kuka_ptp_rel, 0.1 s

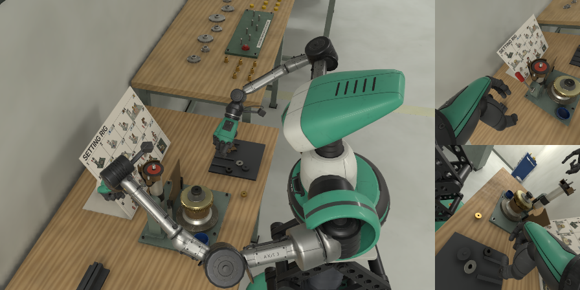R joints 58 113 -80 121 136 -44 -90, 306 -378 98, 7 1 -100, 39 92 4, 23, tips 16 20 106, 17 72 107, 6 43 74, -10 40 66, -21 39 59. L joints 87 18 -43 66 75 -98 2, 584 60 342, -29 -7 -95, -71 69 17, 45, tips 15 -17 124, 23 -77 125, 6 -77 125, -10 -40 66, -21 -39 60. Torso joints 241. Base. Camera 350 922 1321, 0 -74 -67, -100 0 1

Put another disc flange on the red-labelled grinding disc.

R: PTP_REL {A1 -0.31, A2 -0.19, A3 -1.91, A4 -1.47, A5 0.50, A6 -1.40, A7 -3.44}
R: GRIP(22.5)
R: SET_index({index_x 0.5, index_y 1.1, index_z 0.0})
L: GRIP(45.5)
